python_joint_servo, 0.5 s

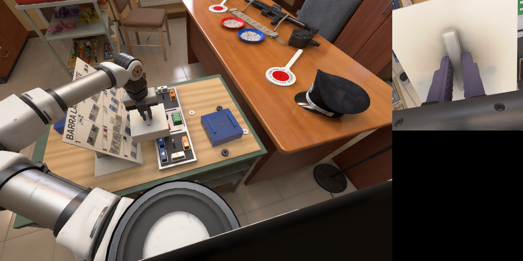R joints -63 100 97 112 83 80 -48, 698 60 148, 0 0 -100, 0 -100 0, 13. Torso joints 609. Base. Camera 239 -19 669, 54 -15 -83, -26 -97 0
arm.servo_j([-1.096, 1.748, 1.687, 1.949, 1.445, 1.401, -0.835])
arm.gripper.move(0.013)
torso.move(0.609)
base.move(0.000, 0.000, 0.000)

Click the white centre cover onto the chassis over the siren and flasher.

arm.servo_j([-1.075, 1.756, 1.661, 1.935, 1.426, 1.423, -0.843])
arm.gripper.move(0.000)
